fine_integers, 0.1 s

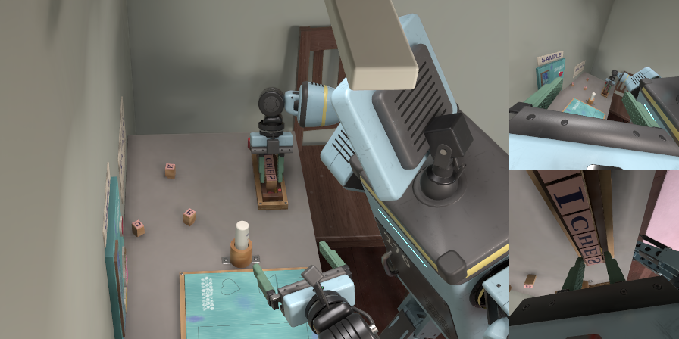R 130 -568 61, 16 41 -90, -93 37 0, 36. L 445 64 528, -8 -98 -18, -99 7 8, 110. Base. Camera 937 822 1550, -35 -65 -67, -90 44 4
13018,-56819,6098,-15415,22617,3595,3647,44460,6400,52805,13209,-13227,10013,11000,0,0,0

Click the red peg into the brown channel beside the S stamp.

12849,-57650,8113,-15524,22782,3434,4147,44434,6458,52815,13203,-13226,10017,11000,-4,10,-1
